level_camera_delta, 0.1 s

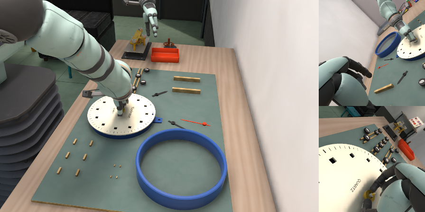R -103 488 616, 0 100 0, 8 0 100, 8, tips 14 24 91, 15 52 92, 5 38 53. L -19 349 916, 12 95 -29, -34 31 89, 48, tips 13 2 104, 13 -80 105, 5 -36 62. Base. Camera 520, 2 60 80, 100 -3 0

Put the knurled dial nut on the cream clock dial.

R500499501502468500504t500496500i499505500m500500501 L500500500500500500499t500500500i501500500m500500500 B500500500
